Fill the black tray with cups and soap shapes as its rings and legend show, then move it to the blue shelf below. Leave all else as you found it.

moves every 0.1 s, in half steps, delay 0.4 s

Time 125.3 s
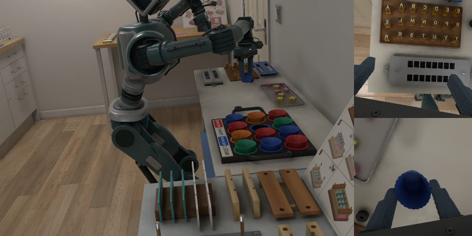C521 R567617659500600500429500430050e536564594 L540587760538592494484500401110e479569819

R489500396e434502437
R491500396
R491500396
R491500396
R492500394
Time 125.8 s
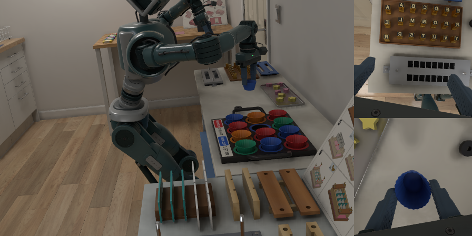C521 R565618630500600501429500430050e521567573 L540587760538592494484500401110e479569819

R492500394
R491500396498500498500
R491500396
R491500396
R491500396
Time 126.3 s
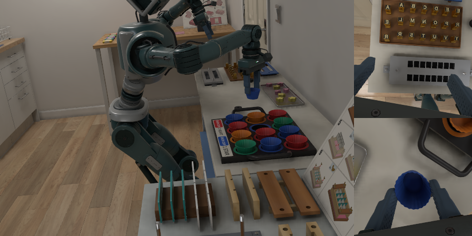C521 R562618602499600500429500430050e503570560 L540587760538592494484500401110e479569819

R491500396
R493500398
R492502400500500500500
R493508415
R496520444
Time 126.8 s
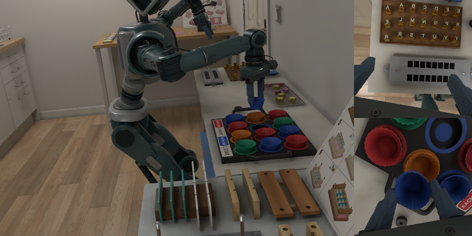C521 R560618573500600500429500430050e489573554 L540587760538592494484500401110e479569819

R498524473
R500516490
hold
hold
R501520504
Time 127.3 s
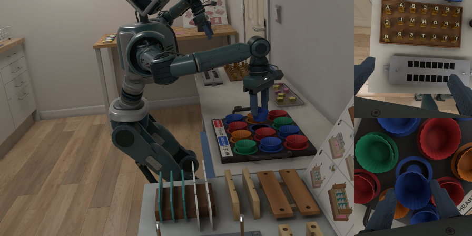C521 R558621552500600500429500430050e484575552 L540587760538592494484500401110e479569819

R501540504
R502544502
R500536500
R500522500
hold
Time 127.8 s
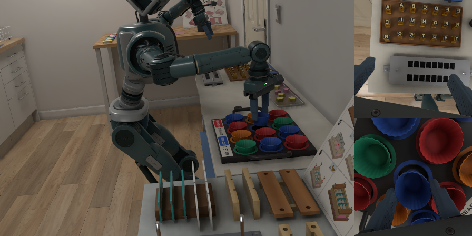C521 R558625551500600500429500430050e484575552 L540587760538592494484500401110e479569819

hold
R500502500500500500526
R500496502
R501482504
R506466511e507488504
R519466537500494500500e519486506
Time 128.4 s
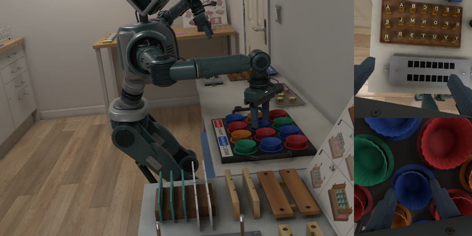C521 R558630551500600500429500430050e484576552 L540587760538592494484500401110e479569819

R532476562500486498500e533486509
R540488580498480498500
R545494587498478498500
R545498589498476498500
R546500590499474496500
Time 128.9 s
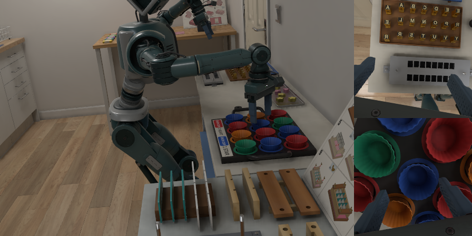C521 R560625555501600500430500429076e485575553 L540587760538592494484500401110e479569819

R546500590499474496500
R545500589498474498500
R545500589498474498500
R546500590501476496500e561488540
R546500590501476496500
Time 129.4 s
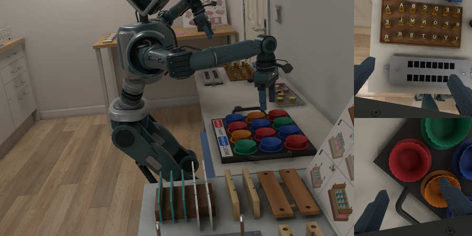C521 R572623578503600499447501415076e499572557 L540587760538592494484500401110e479569819

R547498588499474496500
R545502587498474498500
R542506582498478498500
R533512566498484498500
R523516546500490498500
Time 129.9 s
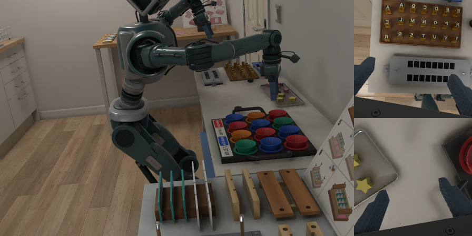C521 R584623603506600499468501405076e515570568 L540587760538592494484500401110e479569819

R512512523
hold
hold
hold
hold
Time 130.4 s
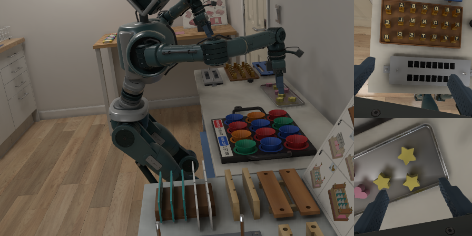C521 R594626622508600499486500401076e528571580 L540587760538592494484500401110e479569819

hold
R500500498
hold
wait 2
R498504500500500500463
R498510498
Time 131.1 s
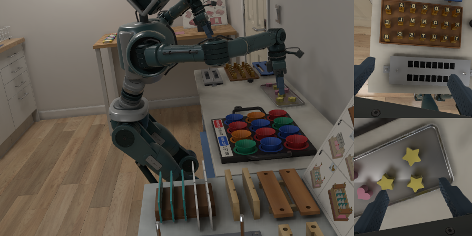C521 R595626623509600499486500401076e528571581 L540587760538592494484500401110e479569819

R498516498
R498520500498498500500
R498522500
R498522500
R498522498
R498520498
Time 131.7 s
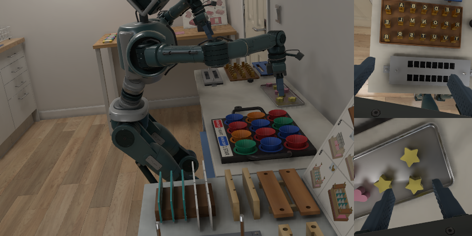C521 R594629623508600499486500401053e528572580 L540587760538592494484500401110e479569819

R500516500
R502512500
hold
R500502500
hold
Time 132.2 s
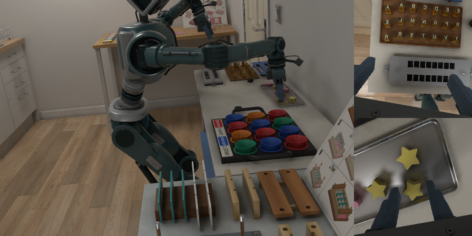C521 R594634622509600498487499401039e528574580 L540587760538592494484500401110e479569819

hold
R500500500500500500497
hold
R500500500500500500497
hold
R500500500500500500497
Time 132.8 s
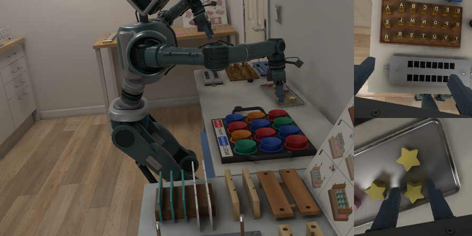C521 R594635622509600498487499401039e528575580 L540587760538592494484500401110e479569819

hold
R500500500500500500497
hold
R500500500500500500497
hold
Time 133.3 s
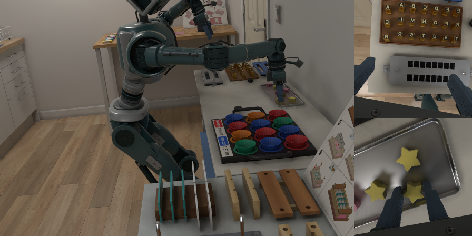C521 R594635622509600498487499401031e528575580 L540587760538592494484500401110e479569819

R498486500
R498462498502500500500
R497442483502502500500
R493432458500506500500
R486444432500508500500e466472466
R482468410500508500500
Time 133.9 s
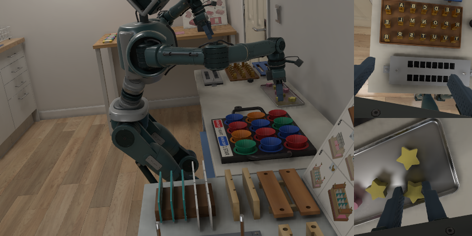C521 R594633622509600498487500401029e528575580 L540587760538592494484500401110e479569819

R481488396500510500500
R480498392500510500500
R480500392500510500500
R480500393500510500500
R480500393500508500500
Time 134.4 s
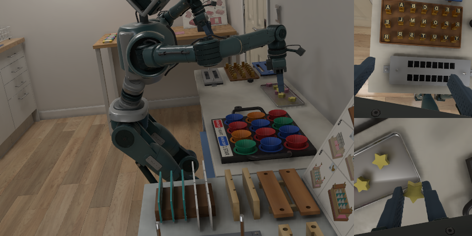C521 R591620606509600499481500402029e521569573 L540587760538592494484500401110e479569819

R480500393500508500500
R480502393500510500500
R480502392498510500500
R482500392498510500500e476496489
R482500394500510500500
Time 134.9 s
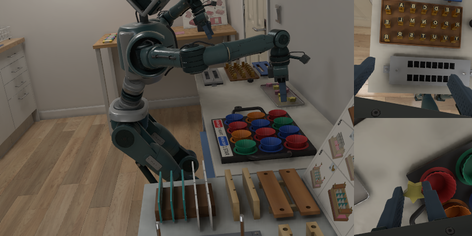C521 R585620576509600498472501404029e508571563 L540587760538592494484500401110e479569819

R481504396500510500500
R480514400500508500500
R486526419498508500500
R492536451
R498530479
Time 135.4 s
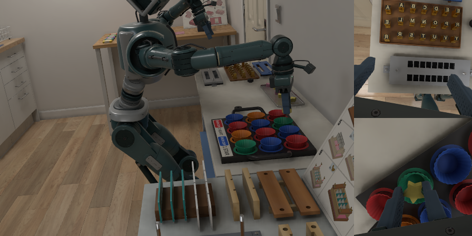C521 R580620547508600498463501407029e502571559 L540587760538592494484500401110e479569819

R499516494
hold
hold
hold
R500496500500502500510
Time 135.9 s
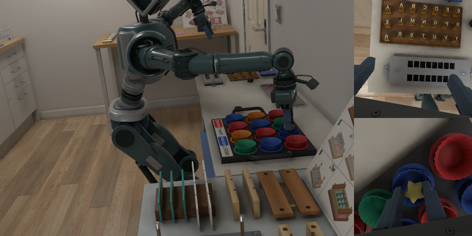C521 R577627532508600497459500409029e502574559 L540587760538592494484500401110e479569819

R501492504
R505484515500500500500
R511478533500498500500
R520480559500496500500
R526488581500494498500
R530496590498492498500
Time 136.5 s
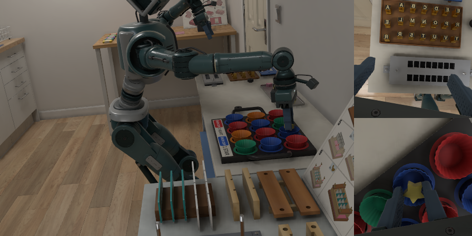C521 R577626533508600496459500409029e502574559 L540587760538592494484500401110e479569819

R532500593498492498500
R533500595500494498500e526494514
R531500596500494498500e529492516
R531500596500492498500e529494518
R531500594500492498500e534494524
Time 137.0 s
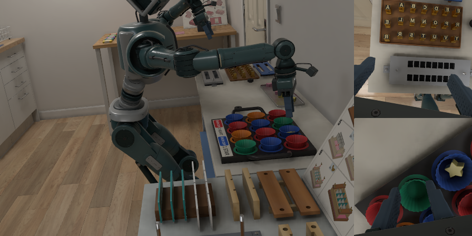C521 R584623552510599496463500407039e503573559 L540587760538592494484500401110e479569819

R533500595501492496500
R532500593498492498500
R531498594498492498500
R531500594500494498500
R533500595501494496500
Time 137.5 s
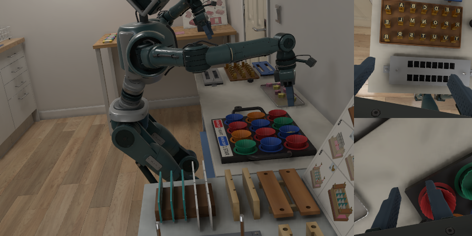C521 R592623578512599497470500405039e511571564 L540587760538592494484500401110e479569819

R533502593499492496500
R530510590498492498500
R527520583500494498500
R520532559500496498500
R511536533500496498500
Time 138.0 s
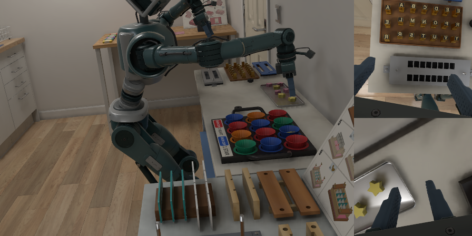C521 R601623603515599497476500403039e523570574 L540587760538592494484500401110e480569819

R504524511
hold
hold
hold
R498508500500500500497
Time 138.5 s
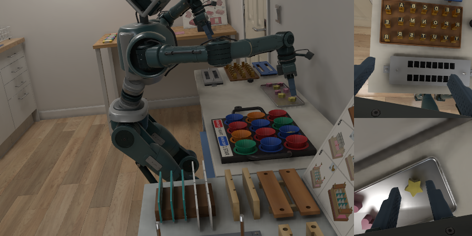C521 R606630620517599497481500402039e531573585 L540587760538592494484500401110e480569819

R498518500
R498526500500500500497
R500524500
R500516500500500500497
hold
R500500500500500500497
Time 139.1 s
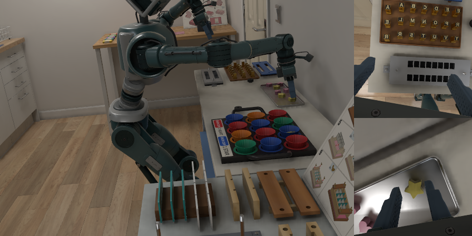C521 R606632620517598497481500402036e531574585 L540587760538592494484500401110e480569819

hold
R500500500500500500497
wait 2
R500496500
R500476498500500500497
R497454495
R486438481
R473436464
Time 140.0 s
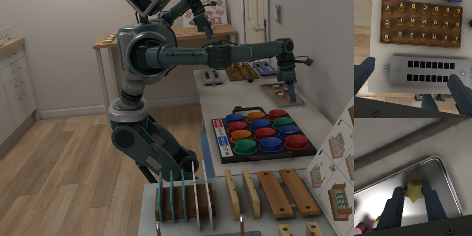C521 R606635620517598497481500402029e531576585 L540587760538592494484500401110e480569819

R459454440e457476450
R448474426
R442490418
R442498416
R442500416
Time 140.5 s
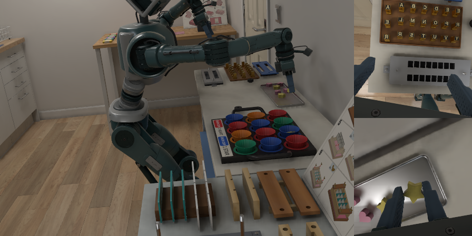C521 R603623615517598497481500402029e528571581 L540587760538592494484500401110e480569819

R442500416
R442500418498498500500
R442500418
R442500416
R442500416
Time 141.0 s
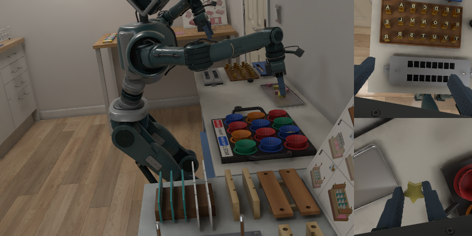C521 R588620594517598497481501402029e511570564 L540587760538592494484500401110e479569819

R442502418
R444504419
R447510423
R451520430
R467530452
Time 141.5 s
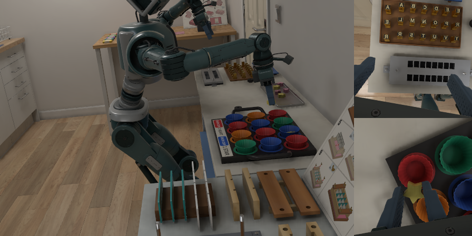C521 R572620571517598497482500402029e490573554 L540587760538592494484500401110e479569819

R483534476
R495522493
hold
R500500500
hold
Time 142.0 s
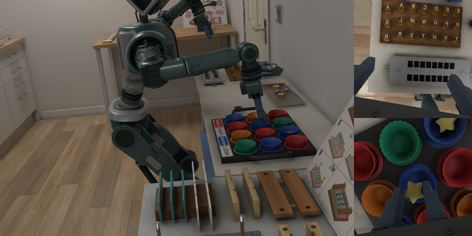C521 R559624552517598497482500402029e475576551 L540587760538592494484500401110e479569819

R500500500500502500510
R502498500
R502494502500500500500
R509486516500498500500
R517480534
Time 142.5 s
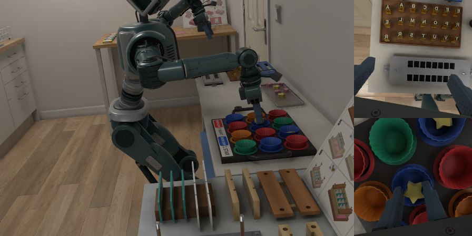C521 R558627551517598497482500402030e474577551 L540587760538592494484500401110e479569819

R528484559500494502500
R539492578500492502500
R543496587501490504500e563486513
R545498589501490504500e564480518
R545500589502490502500e569484521
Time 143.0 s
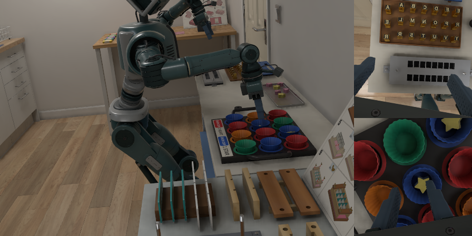C521 R561624556517598497482500402039e476576551 L540587760538592494484500401110e479569819

R545500589500490502500
R544500591502490502500
R545500589502490502500
R545500589500490502500
R545500589500490502500
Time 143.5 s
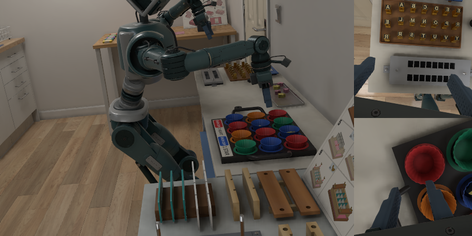C521 R573623580514599499491500400039e493573555 L540587760538592494484500401110e479569819

R545500589502490502500
R546500590502490502500e570488558
R546500590500490502500
R545502589500490502500
R541512584502490502500
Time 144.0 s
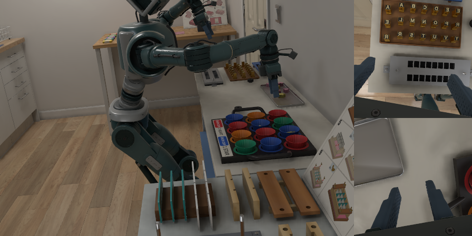C521 R585623605512599500501500400039e512571565 L540587760538592494484500401110e479569819

R539520578502490502500
R527532555
R516536532500496500500
R508524512
hold
